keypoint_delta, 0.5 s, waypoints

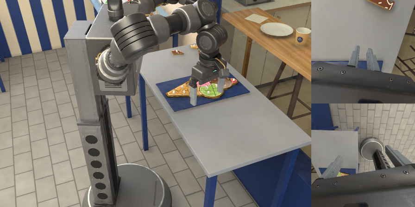R 156 660 907, 0 100 0, -81 0 -58, 110. L 293 1017 1831, 0 100 0, 99 0 12, 20. Base. Camera 1945, -2 61 80, 100 3 0

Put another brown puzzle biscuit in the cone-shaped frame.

R500500500 L492508618498501500498500502 B500500500
